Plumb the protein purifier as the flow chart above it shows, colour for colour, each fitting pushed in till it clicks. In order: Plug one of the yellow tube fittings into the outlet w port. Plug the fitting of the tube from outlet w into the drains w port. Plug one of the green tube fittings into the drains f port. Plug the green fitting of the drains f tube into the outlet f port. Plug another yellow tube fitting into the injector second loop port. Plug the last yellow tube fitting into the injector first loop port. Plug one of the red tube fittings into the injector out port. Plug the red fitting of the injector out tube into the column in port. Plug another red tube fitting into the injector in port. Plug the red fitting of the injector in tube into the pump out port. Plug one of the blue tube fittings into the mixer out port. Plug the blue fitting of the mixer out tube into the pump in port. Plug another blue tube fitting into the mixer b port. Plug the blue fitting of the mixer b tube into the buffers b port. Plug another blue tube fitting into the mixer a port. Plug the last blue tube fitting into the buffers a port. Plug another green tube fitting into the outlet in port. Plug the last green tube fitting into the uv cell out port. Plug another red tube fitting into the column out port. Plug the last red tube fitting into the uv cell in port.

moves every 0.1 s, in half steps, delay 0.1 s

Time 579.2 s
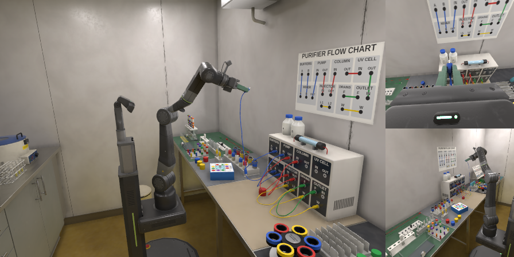C514 R570524552588541524526500403013e459558583

hold
R499514502499500502500
R499534502
R498560501499500504500
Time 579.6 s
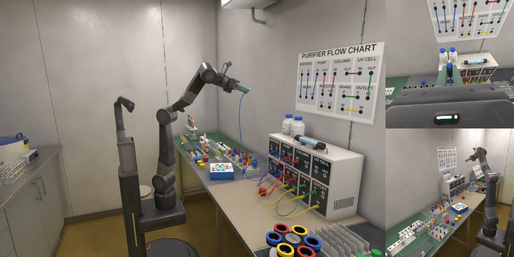C514 R571527552588542524526500403013e458557584

R498582501498500508500
R499600502497500510500
R499610502497500510500
R498614501497500510500
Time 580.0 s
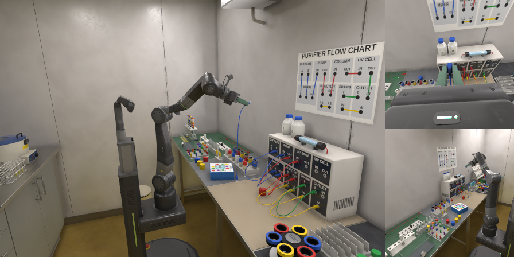C514 R571545552586546524526500404013e451557587

R497614503497500512500
R497608512495500511500
R493600523494500513500
R489590540496500513500
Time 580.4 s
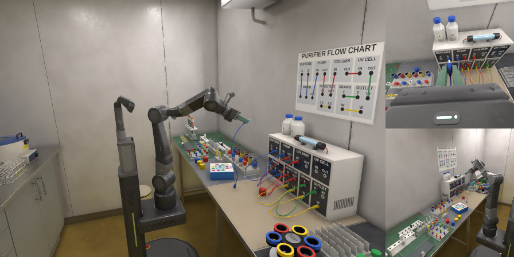C514 R570569554582553522526500404013e445556590

R485582552498500516500
R482576564496500515500
R481574567496500515500
R481572567496500515500
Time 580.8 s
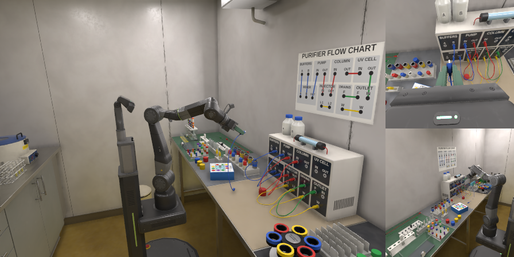C514 R567587565576562520526500403013e439557592

R484572564495500517500
R492576552497500518500
R500580535496500520500
R516584509495500526500
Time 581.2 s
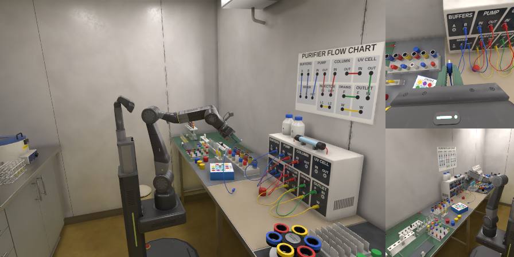C514 R564603577567572518526500403013e434557591

R531584486492500527500
R554576478493500525500
R573564483495500519500
R590558496496500513500
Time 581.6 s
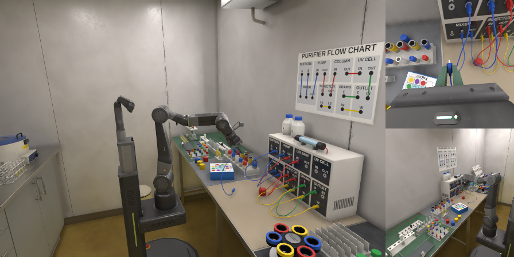C514 R573620575553584514526500403013e450557589

R596556506498500508500
R589568515499500504500
R577580515
R564580516
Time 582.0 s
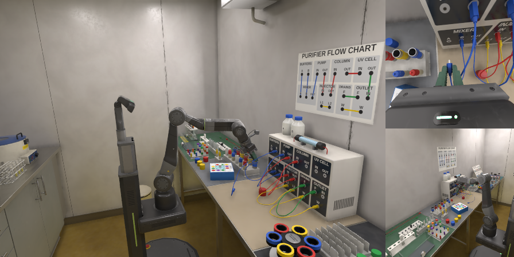C514 R593634577547587513526500404013e474560588

R552572515
R540552511
R529532508500500500500
R515514504
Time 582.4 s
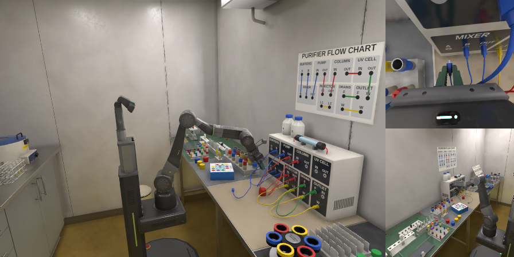C514 R604648580548587513526500404013e489566589

R508504502
R501500502
hold
hold
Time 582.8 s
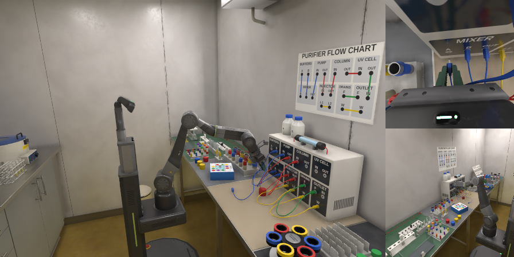C514 R606650580548587513526500404013e492567589

hold
hold
hold
R496498499
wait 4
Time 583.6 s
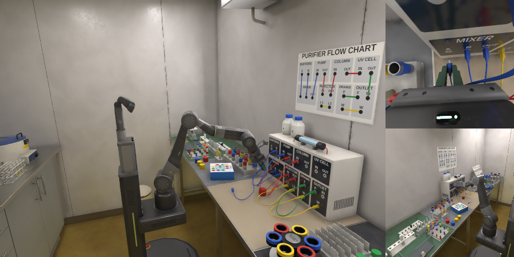C514 R605650580548587513526500404013e492567589

hold
hold
R506498502501498498500
R513500504501498496500
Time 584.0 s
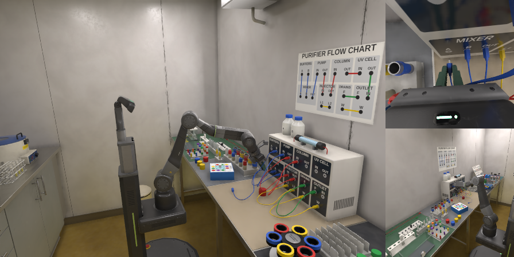C514 R606650580548587513526500404013e492567589

R519500505501498496500
R519498505
R517498505
R513498506
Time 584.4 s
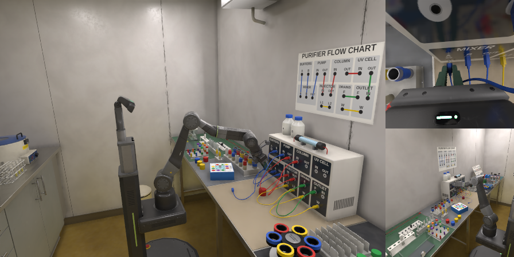C514 R610650581549586514528500404013e495569589

R511496505501500498500
R513498506
R515498504
R519498505
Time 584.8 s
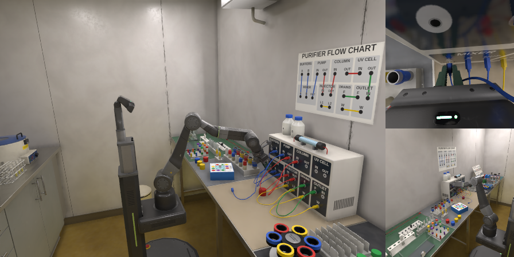C514 R611650581548586514528500404013e497569589

R523498507500500494500
R527500508500502492500
R531500509
R535500510503500490500
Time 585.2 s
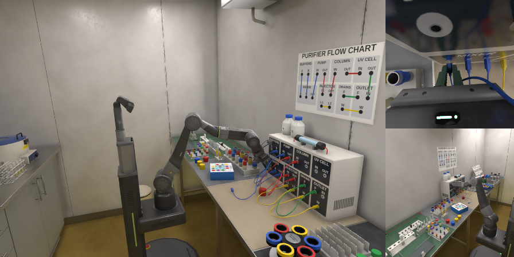C514 R612650582548587514527500404013e498570590

R535500510
hold
hold
hold
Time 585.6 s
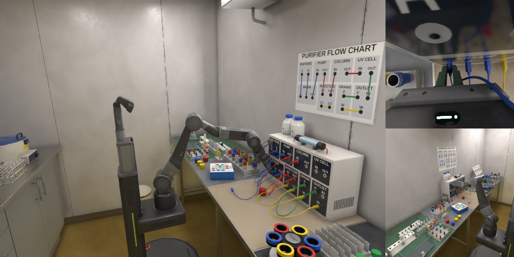C514 R613650582548587514528501404013e499571590

hold
hold
hold
hold
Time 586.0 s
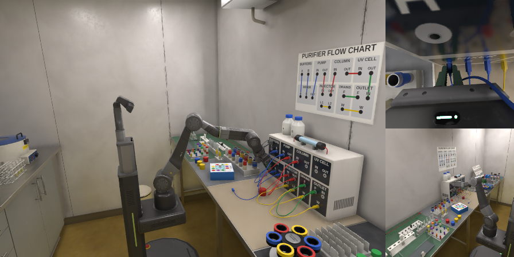C514 R613650582548587514528501404013e499571590

hold
hold
hold
hold
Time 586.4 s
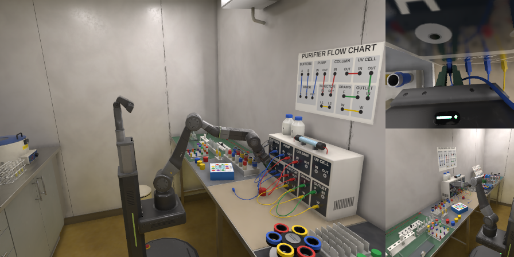C514 R613650582548587514528501404013e499571590

hold
hold
hold
R513500506
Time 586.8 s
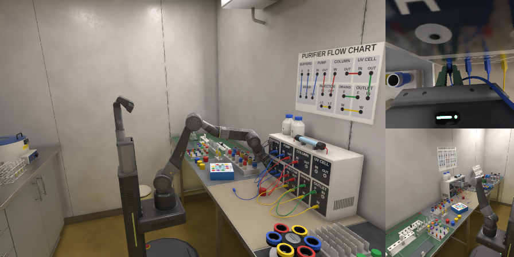C514 R613650582548587514528501404013e499571590

R499500502501500490510
R498500501
R498498501
hold
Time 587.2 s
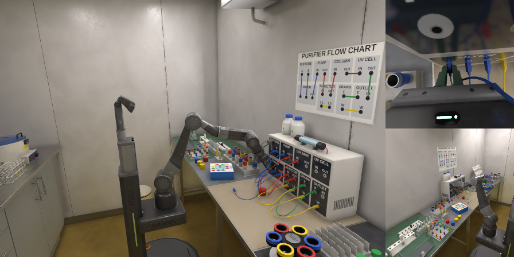C514 R613650582551585514527500404017e497569590

hold
hold
R496498501500500500500
hold
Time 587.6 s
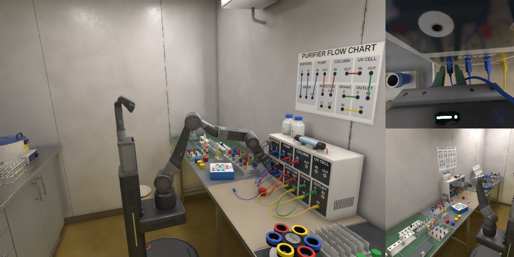C514 R613650582551585515527500404023e497569590

hold
hold
R492488498
R483476495
R465456492
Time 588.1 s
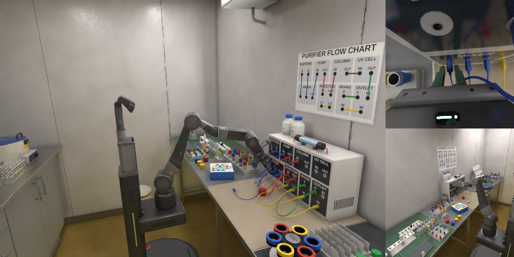C514 R611648581551585514527500404023e494568589

R449438488500500500503
R436422484
R424416481500498500500
R421422478500492500500
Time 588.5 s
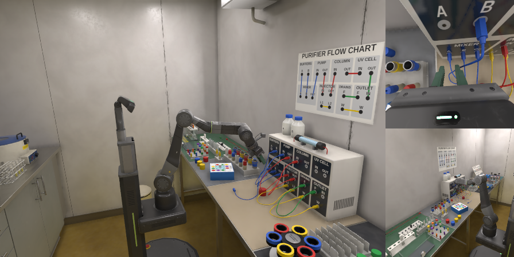C514 R599633578551585515528500404026e480562588

R424436476499484502500
R429462474499470502500
R433484471499458502500
R436502469499450502500
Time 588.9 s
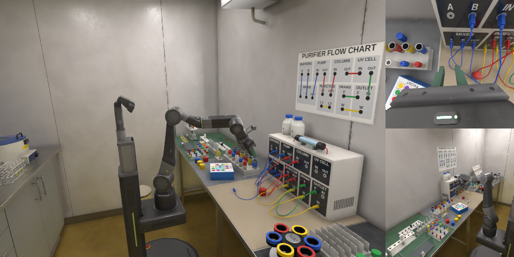C514 R585624573548585523543500410026e469559587

R438512468499444502500
R440516469499440502500
R440518469498440501500
R440518470498440501500
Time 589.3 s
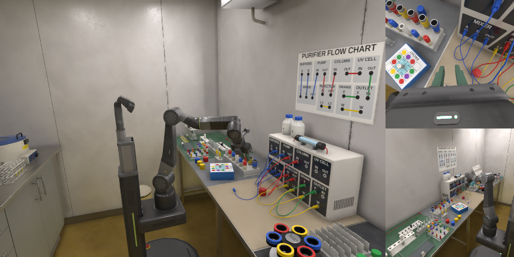C514 R570627565532586541579500439026e469559582

R440516470498442501500
R442518471498442501500
R446524472498446501500
R455540477499456502500
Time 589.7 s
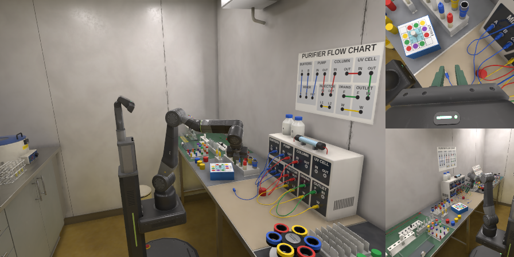C514 R559630559514586549596499473026e472560579

R465556484499466502500
R477572492498480499500
R490582497498492499500
R496576499
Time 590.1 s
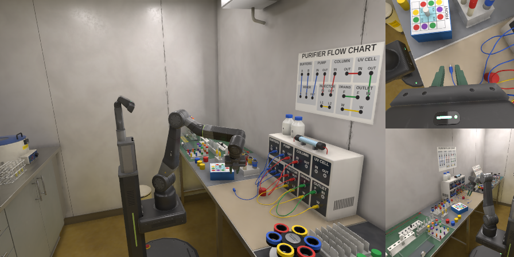C514 R553646555503586550600500494026e478563575

R498560501
R498536501
R498518501
hold
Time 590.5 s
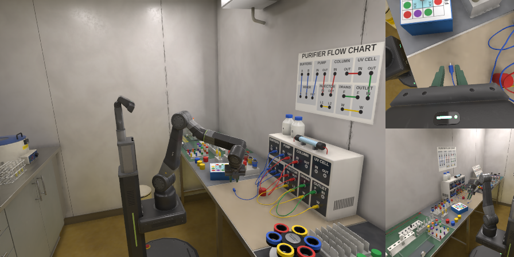C514 R553655555503587550600500494026e481564574

R499502502500498500500
hold
R498498501500500500500
hold
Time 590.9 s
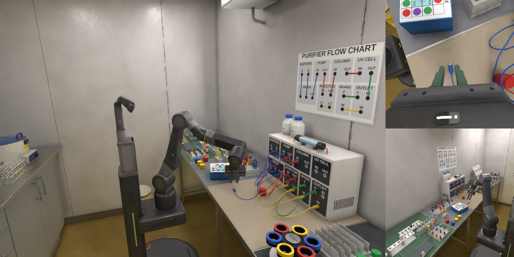C514 R553656555503586550600500495026e482564573

R498498501
hold
hold
R499500502
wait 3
R499512502500498500500
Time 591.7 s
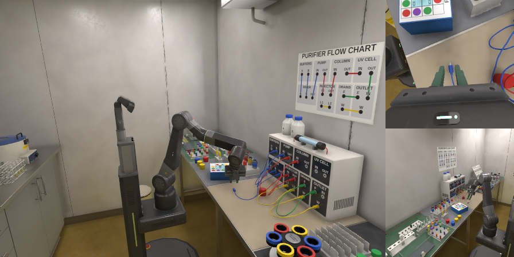C514 R553656555503586550600500494026e482564573

R499526502500496500500
R502540501500494500500
R502546501498494499500
R500544500
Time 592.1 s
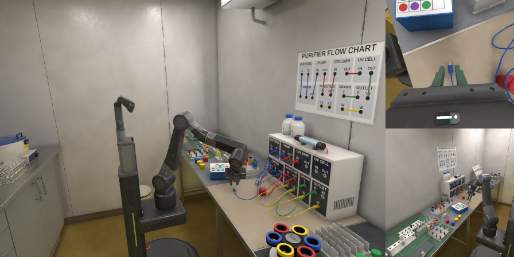C514 R554662555501586550600500498026e486566572

R499534502500498500500
R498522501
R499510502
R498502501
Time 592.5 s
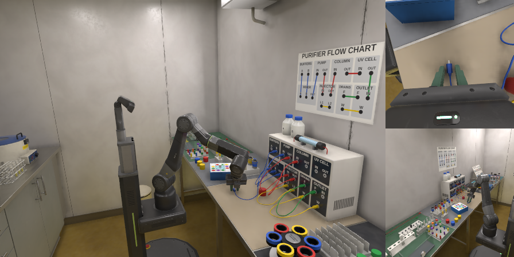C514 R554669555500586550600500499026e489568570

hold
hold
R499498502498500499474
hold
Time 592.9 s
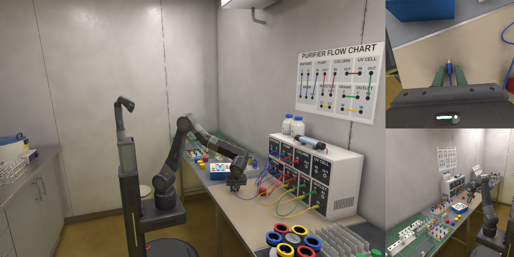C514 R554670555500587550600500499026e489568570

hold
hold
hold
hold
R498484501
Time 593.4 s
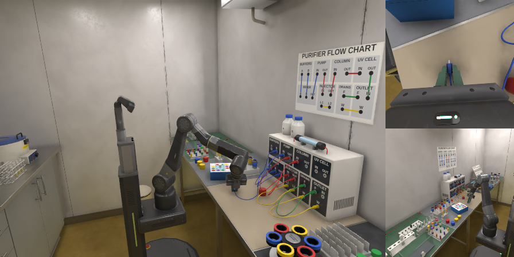C514 R554669555500587549600500499013e489567571

R498468501
R498444501
R498426501
R498408501
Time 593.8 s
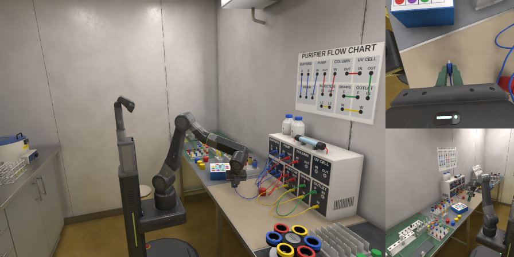C514 R554659555500587549600500499013e484565573

R499402502
R503402503502504501500
R509410507502512501500
R517424513500524500500
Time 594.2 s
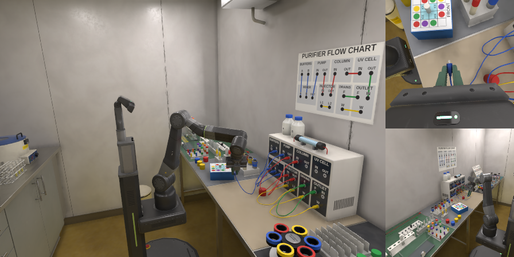C514 R555641556502587550600500497013e479563575

R526440520500534500500
R537452525501544498500
R542460527501552498500
R546464530500554500500
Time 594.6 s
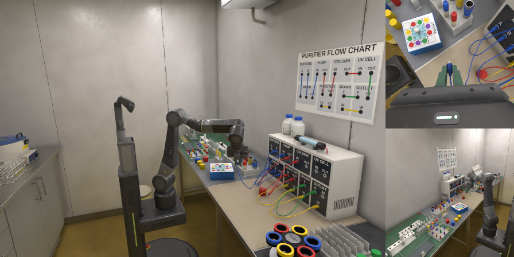C514 R561628560515587547595500469013e473561578

R551466531500556500500
R561466534501556498500
R569466536501556498500
R577466536500556500500
